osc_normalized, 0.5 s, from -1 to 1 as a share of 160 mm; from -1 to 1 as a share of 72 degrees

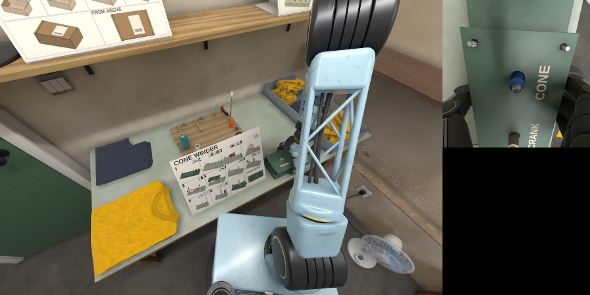R 541 -124 803, 0 0 -100, -87 -49 0, 129, tips 0 -78 177, 30 74 179, 0 74 179, -30 74 179. Base. Camera 13 210 1595, 59 5 -81, 9 -100 0

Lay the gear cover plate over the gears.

[0.065, -0.111, 0.000, 0.000, 0.000, 0.000, -0.50, 0.000, 0.000, 0.000, 0.000, 0.000, 0.000, 0.000, 0.000, 0.000, 0.000, 0.000, 0.000, -0.001, 0.000, 0.001]
